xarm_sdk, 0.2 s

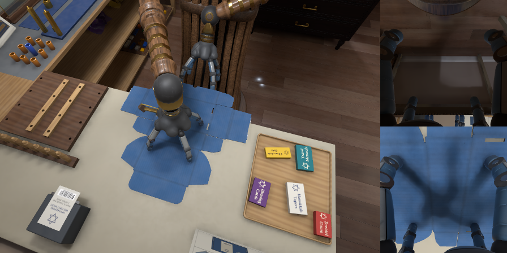R 551 10 817, 0 0 -100, -72 70 0, 195, tips 0 -111 179, 110 0 178, 1 110 179, -110 0 179. L 187 1 738, 50 1 -86, -62 70 -35, 195, tips 0 110 179, 110 0 179, -1 -109 179, -110 0 179. Base. Camera 879 185 1555, -45 -16 -88, -31 95 -2
right.set_servo_cartesian([551.0, 9.8, 817.5, 180.0, 0.1, -134.1])
right.set_gripper_position(850)
right.move_thumb(0.0, -110.5, 178.6)
right.move_index(110.5, 0.2, 178.4)
right.move_middle(0.5, 110.3, 178.9)
right.move_ring(-109.8, 0.2, 178.7)
left.set_servo_cartesian([187.4, 1.1, 738.3, -157.7, 20.9, -130.2])
left.set_gripper_position(850)
left.move_thumb(0.0, 109.7, 178.9)
left.move_index(109.8, 0.0, 178.8)
left.move_middle(-0.5, -109.3, 179.3)
left.move_ring(-109.8, 0.0, 178.8)
base.move(0.0, 0.0, 0.0)

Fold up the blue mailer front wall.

right.set_servo_cartesian([548.5, 8.8, 807.3, 180.1, 0.1, -134.2])
right.set_gripper_position(809)
right.move_thumb(0.0, -107.5, 178.6)
right.move_index(108.1, -0.3, 179.5)
right.move_middle(-1.4, 108.3, 178.9)
right.move_ring(-109.4, 0.0, 179.0)
left.set_servo_cartesian([187.7, 1.3, 738.1, -157.7, 20.9, -130.2])
left.move_thumb(0.0, 109.8, 178.8)
left.move_middle(-0.3, -109.0, 179.4)
base.move(0.1, -0.1, 0.0)
